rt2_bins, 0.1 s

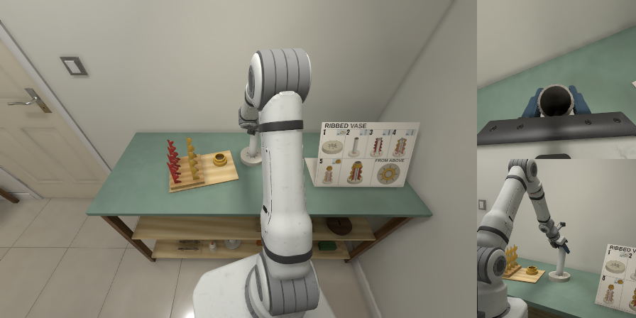R 684 -195 972, 54 -43 -72, -63 -78 0, 44. Camera 1 125 1525, 66 -22 -71, -31 -95 0

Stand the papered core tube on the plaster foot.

0 127 129 128 127 126 128 160
